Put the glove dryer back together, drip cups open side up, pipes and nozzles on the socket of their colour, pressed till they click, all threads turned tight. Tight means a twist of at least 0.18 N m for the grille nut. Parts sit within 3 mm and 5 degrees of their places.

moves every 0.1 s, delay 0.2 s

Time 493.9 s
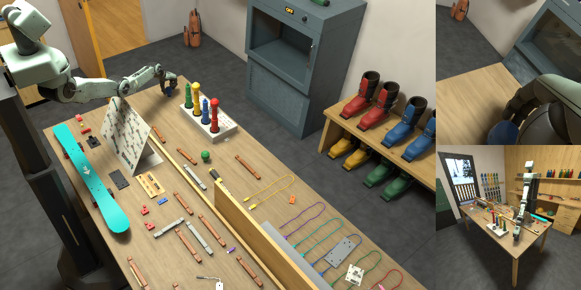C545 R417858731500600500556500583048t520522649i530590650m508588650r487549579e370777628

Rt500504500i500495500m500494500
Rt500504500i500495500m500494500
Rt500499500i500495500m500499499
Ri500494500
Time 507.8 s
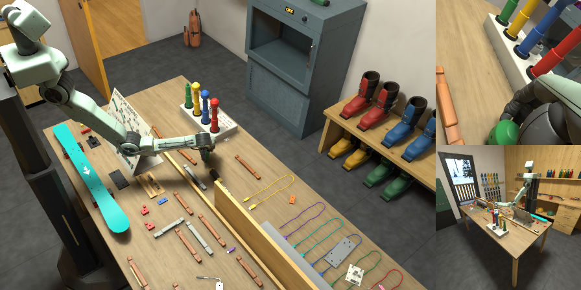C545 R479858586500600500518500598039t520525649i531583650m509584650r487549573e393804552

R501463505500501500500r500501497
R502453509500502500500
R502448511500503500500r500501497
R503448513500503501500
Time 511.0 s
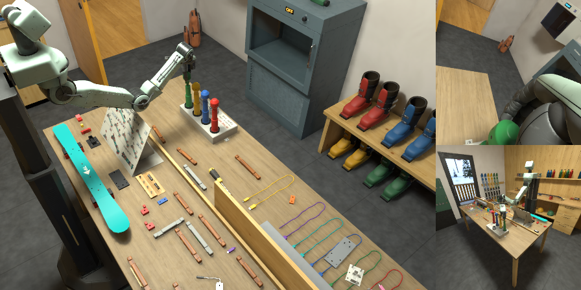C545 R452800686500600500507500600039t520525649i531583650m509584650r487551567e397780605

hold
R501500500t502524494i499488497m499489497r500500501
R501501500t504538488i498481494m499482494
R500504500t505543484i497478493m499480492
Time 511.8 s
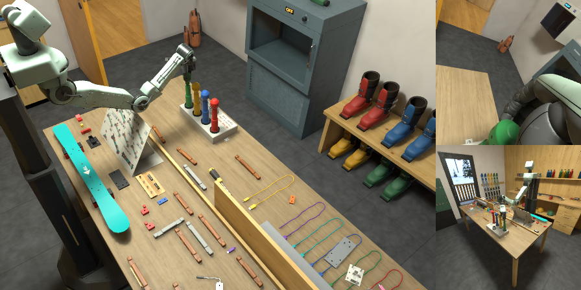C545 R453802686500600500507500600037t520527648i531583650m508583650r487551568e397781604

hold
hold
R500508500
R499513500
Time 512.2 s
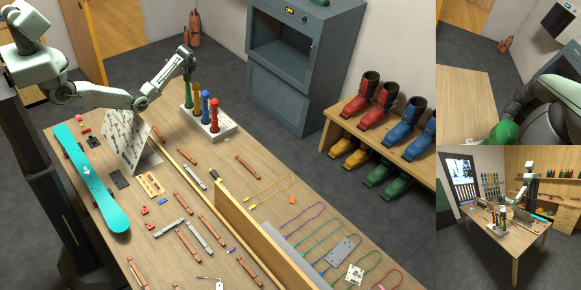C545 R453803686500600500508500600037t520527648i531583650m508583650r487551567e397781604

R499516500
R500517500
R500521500
R500524500
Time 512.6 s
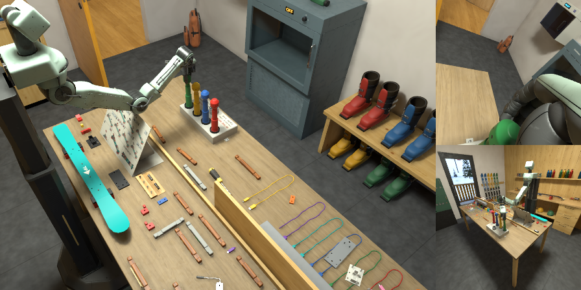C545 R452806686501600501508499600037t520527648i531583650m508583649r487551567e396783604

R500521500
hold
R500515501
R500510500
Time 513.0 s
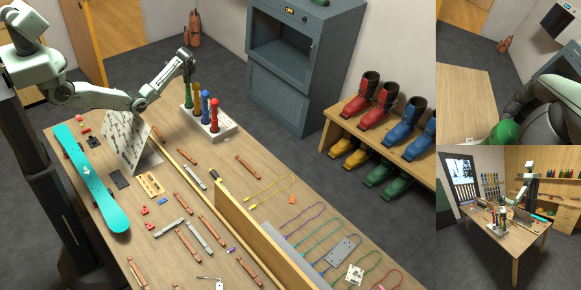C545 R452806686501600501508499600036t520527648i531583650m508583650r487551567e396783604

R500504500
R500499500
R500498500
hold
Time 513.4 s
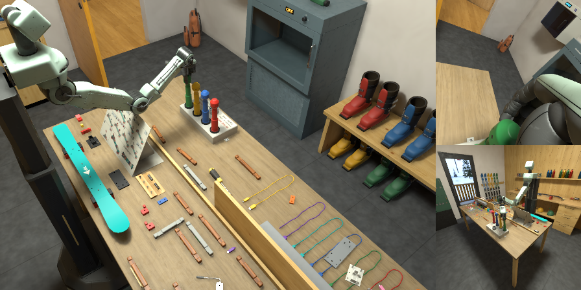C545 R453805686500600500508500600037t520527648i531583650m508583650r487551567e396783604

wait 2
R500499500t503533490i498483495m500483494
R499500500t501512498i499494499m500494499
Rt500499500i500501500m499500500
Rm500501500
Ri500501500
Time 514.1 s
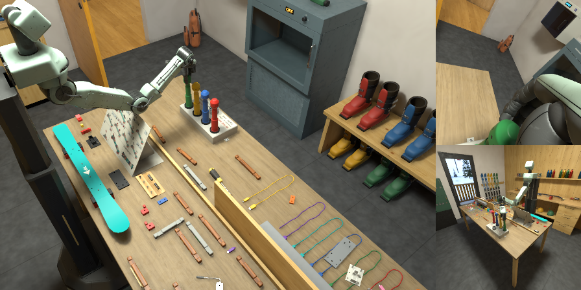C545 R453805686500600500508500600039t520525649i531583650m508584650r487551567e396783604

Rt500500499i500501500m500501500
R500500500t500498500i500503500m500503500
Rt500495500i499507500m500507500r500499503
Rt500492500i499509499m500510499r500497507
Rt500494500i500507499m500507499r500497508
Rt500497500i500503500m500503500r500498507
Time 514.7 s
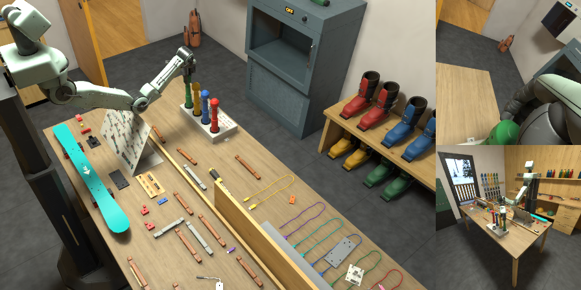C545 R452805686500600500507500600050t519521648i531590650m508590650r487551569e396783604

Rr500500505
R500498500t500501500r500500504
R500491500
R500481499r500500501
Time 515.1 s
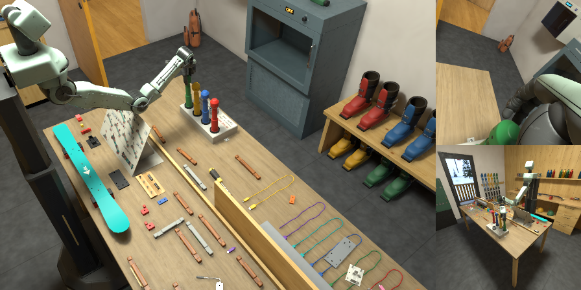C545 R452805686500600500507500600059t519517648i531594650m508595650r487548578e396782604

R499469498
R497461496t500498500i500502500m500501500
R493459492t500495500i500506500m500505500
R489462488t500491500i500509500m500508500
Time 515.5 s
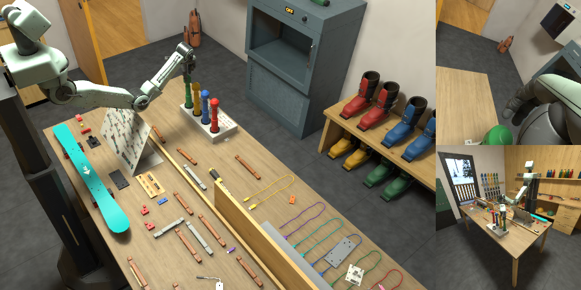C545 R452795686500600500507500600058t519518648i531594650m508595650r487548580e399778606

R490469488t500489500i500510500m500510500
R493478491t500489500i500510500m500511500
R497490496t500489500i500511500m500511500
R499498499t500489500i500511500m500511500
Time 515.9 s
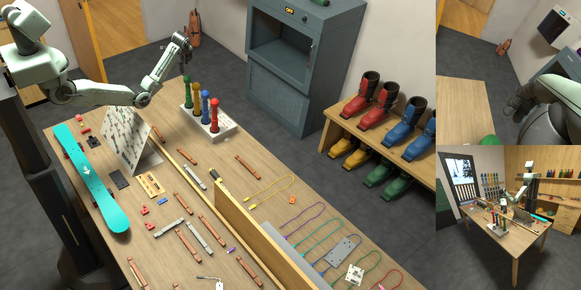C545 R448779681500600501508499600078t519508648i531605650m508605650r487548580e400776606

Rt500489500i500511500m500511500
Rt500489499m500511499
Rt501492499i500506500m500508500
Ri500505499m500505500
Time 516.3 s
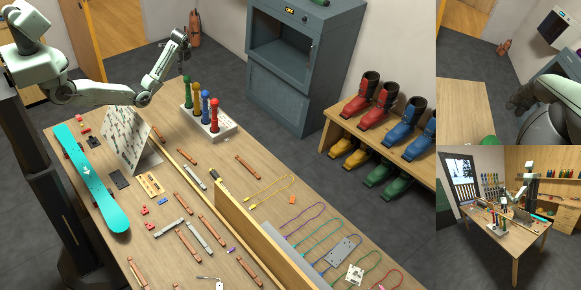C545 R447778680500600500508500600107t519493648i531620650m508619650r487548580e400775607

hold
hold
hold
hold
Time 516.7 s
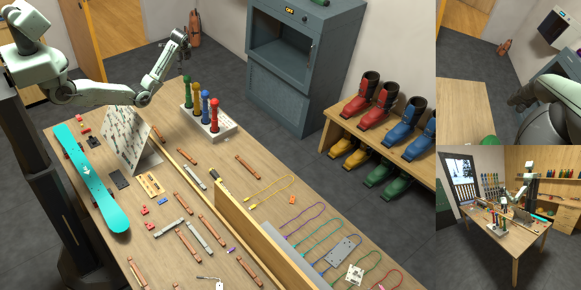C545 R447778680500600500507500600115t520487647i531626649m508626650r487548580e400775607

hold
hold
hold
hold
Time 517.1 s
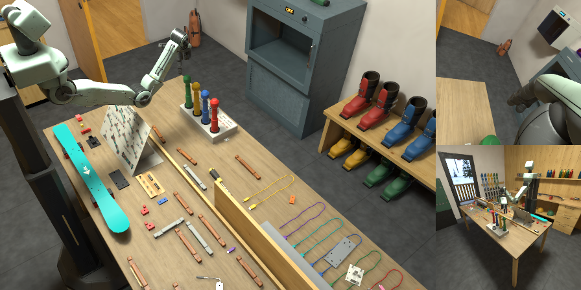C545 R447778680500600500507500600115t520487647i531626649m508626650r487548580e400775607

hold
hold
hold
hold
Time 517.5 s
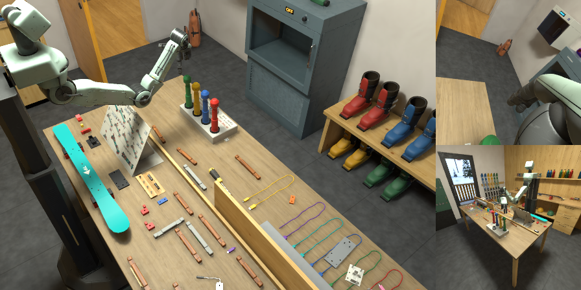C545 R447778680500600500507500600115t520487647i531626649m508626650r487548580e400775607

done
